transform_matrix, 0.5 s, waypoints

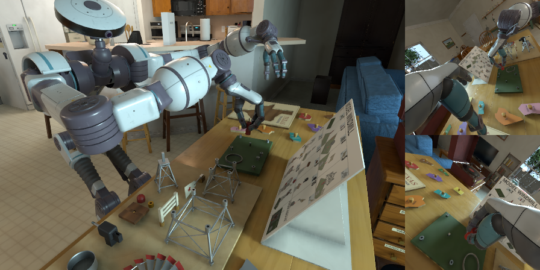R 738 212 134, 4 1 -100, 93 38 4, 4, tips 21 44 153, 34 67 154, 9 69 154. L 686 528 257, 20 -21 -96, -68 67 -29, 119, tips 21 14 152, 30 -130 154, 6 -130 154. Camera 1108 -537 491, -56 71 -44, 79 61 -2
right matrix: -0.377 0.926 0.039 0.738 0.926 0.376 0.012 0.212 -0.003 0.040 -0.999 0.134; gripper: 0.004; thumb: 0.021 0.044 0.153; index: 0.034 0.067 0.154; middle: 0.009 0.069 0.154
left matrix: -0.702 -0.683 0.202 0.686 -0.712 0.671 -0.205 0.528 0.004 -0.288 -0.958 0.257; gripper: 0.119; thumb: 0.021 0.014 0.152; index: 0.030 -0.130 0.154; middle: 0.006 -0.130 0.154

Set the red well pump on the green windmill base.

right matrix: -0.381 0.924 0.037 0.726 0.924 0.381 0.021 0.260 0.006 0.042 -0.999 0.081; gripper: 0.000; thumb: 0.022 0.051 0.151; index: 0.033 0.063 0.153; middle: 0.008 0.066 0.153
left matrix: -0.702 -0.683 0.203 0.685 -0.712 0.671 -0.206 0.528 0.004 -0.289 -0.957 0.256
